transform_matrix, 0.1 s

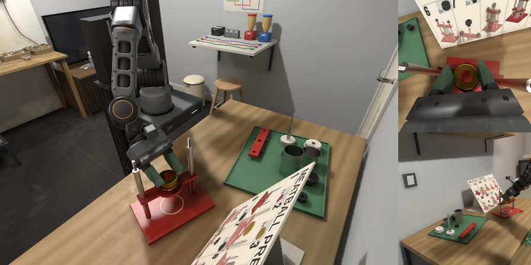R 491 -351 136, 76 -5 -65, -6 -100 0, 51. Base. Camera 811 -605 545, -52 62 -58, 78 62 -4
matrix: 0.646 -0.059 0.761 0.491 -0.034 -0.998 -0.048 -0.351 0.763 0.005 -0.647 0.136; gripper: 0.051
base: 0.000 0.000 0.000

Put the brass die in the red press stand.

matrix: 0.644 -0.060 0.762 0.491 -0.034 -0.998 -0.050 -0.351 0.764 0.007 -0.645 0.127; gripper: 0.041
